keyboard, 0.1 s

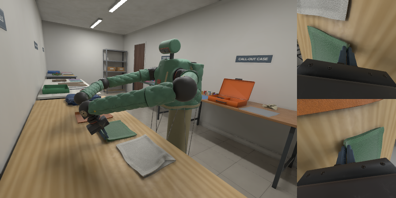R -364 429 953, 36 90 24, 75 -43 50, 5. L -232 430 750, 36 90 24, -75 43 -49, 5. Base. Camera 1264, 1 24 97, 100 -6 0

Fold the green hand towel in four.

R> x1 L> x1
